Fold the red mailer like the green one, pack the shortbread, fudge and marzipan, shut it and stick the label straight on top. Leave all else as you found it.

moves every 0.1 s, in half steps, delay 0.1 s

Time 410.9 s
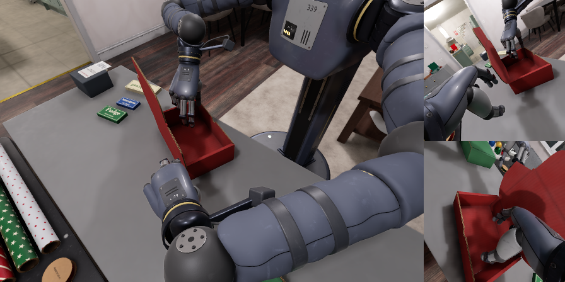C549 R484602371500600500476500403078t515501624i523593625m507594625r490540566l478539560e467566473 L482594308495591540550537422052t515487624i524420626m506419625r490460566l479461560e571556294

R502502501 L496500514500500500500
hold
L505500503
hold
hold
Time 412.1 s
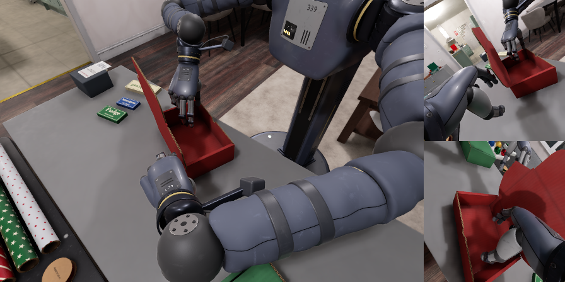C549 R484602371500600500476500403078t515501624i523593625m507594625r490540566l478539560e467566473 L481594309495591541550537422052t515487624i524420626m506419625r490460566l479461560e570556295

R498538499
R497560498
R497566498
R495564497
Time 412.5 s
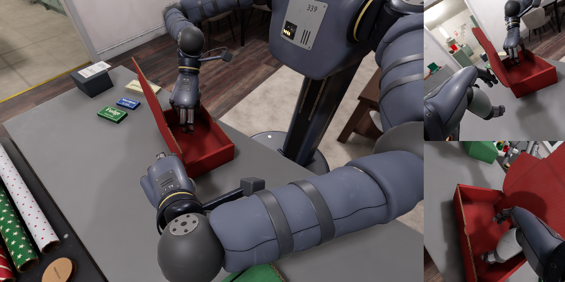C549 R483613371500600500476500403078t515501624i523593625m507594625r490540566l478539560e469571474 L481594309495591541550537422052t515487624i524420626m506419625r490460566l479461560e570556295

R497562498
R498552499 Le469512517
R500528500 Le466526519
Le466532522
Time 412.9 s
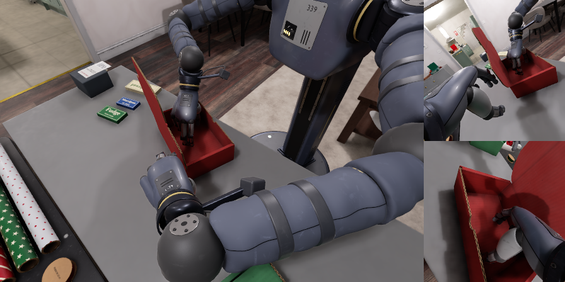C549 R482623370500600500476500403078t515501624i523593625m507594625r490540566l478539560e471576474 L481594309495591540550537422052t515487624i524420626m506419625r490460566l479461560e570558295

Le465532524
Le467530525
R503502502500498500500 Le464528525
Le462526526
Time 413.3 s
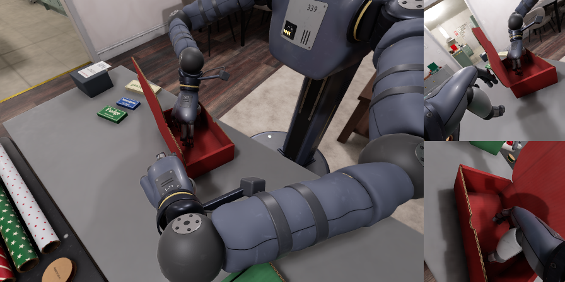C549 R482623370500600500477500403078t515501624i523593625m507594625r490540566l478539560e471576474 L481594309495591540550537422052t515487624i524420626m506419625r490460566l479461560e569565297

Le461524528
Le461522528
Le460520530
Le459516531
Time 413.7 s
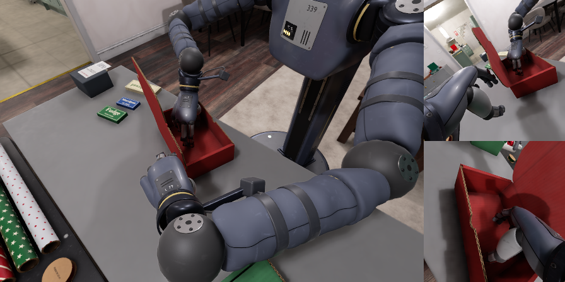C549 R482623370500600500477500403078t515501624i523593625m507594625r490540566l478539560e471576474 L482594309495591540550537422052t515487624i524420626m506419625r490460566l479461560e567572301

R502508501 L511502509501496503500e478522522
R503522502 L527502518502488504500e520536505
R503526502 L541502524501478505500e553548496
R505520503 L545502526504470509500e570554499
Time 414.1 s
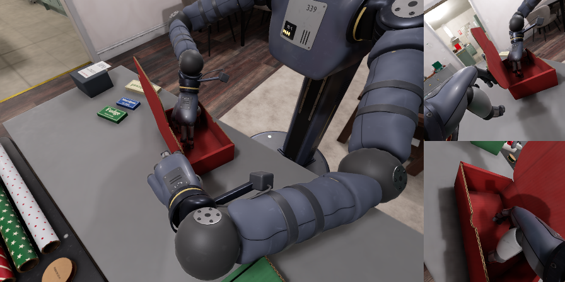C549 R481625370500600499477499403078t515500624i523593625m506592624r490540566l478539560e471577474 L486594312489591540556539427052t515487624i524420626m506419625r490460566l479461560e575582301

Rm500501501 L539504528505468512500
Rt500501501 L532504533505466512500
Rm500502502 L526504538505466512500i500499499
L523504544503466511500
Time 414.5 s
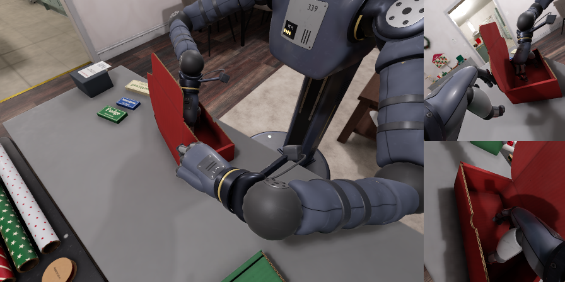C549 R482625370499600499477499403078t515499624i523593625m506592624r490540566l478539560e471577474 L492594318470588537569547445051t515487624i523422625m506419625r490460566l479461560e595592302

Rm500503502 L518504545503466511500i501497500
Rt500502500 L512504546503466511500
Rm501504501 L503506546501466510500i503495501
Rt501503500 L496506546500468512500i503494501
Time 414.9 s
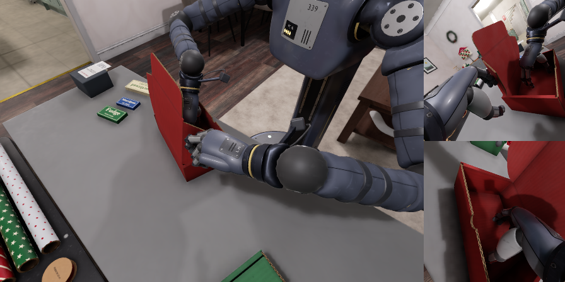C549 R482625370499600499477499403078t514499624i523593625m506592625r490540566l478539560e471577474 L495595327454584528577553465051t515487624i522422625m506419625r490460566l479461560e610597305

Rm501505501 L490508545500468512500
L486508543498466511500i502495500
Rm501505502 L481508540496466511500i502496500
L475506534496468511500
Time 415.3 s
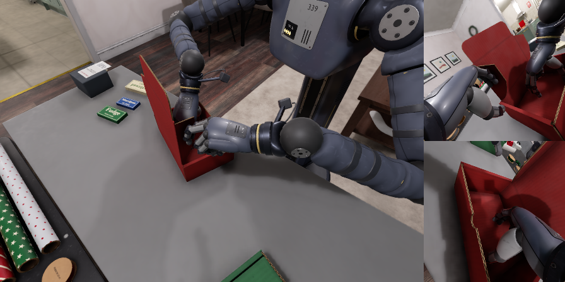C549 R482625370499600499477499403078t515500624i523593625m506592625r490540566l478539560e471577474 L492595335441580514578560485052t515487624i524419625m506419625r490460566l479461560e612605313

Rm501505502 L471506527498470508500
L467506520499478506500
L471506513498486503500
Rt501502501m501506501 L482508503i500498500
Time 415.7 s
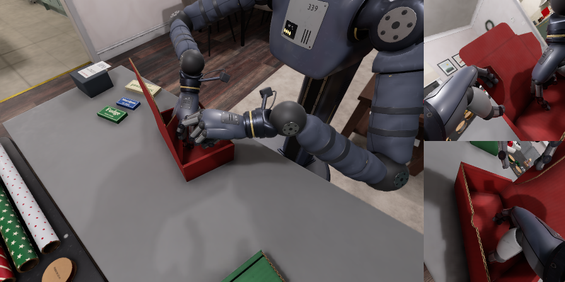C549 R482625370499600498477498403078t515500624i523593625m506593626r490540566l478539560e472577475 L486595339436576502576564498052t515487624i525418626m506420625r490460566l479461560e604616327

L504506493501502498500
L532504481502510497500i499499500
L547502467501516494500i499500500
L543502453501520494500e545436422
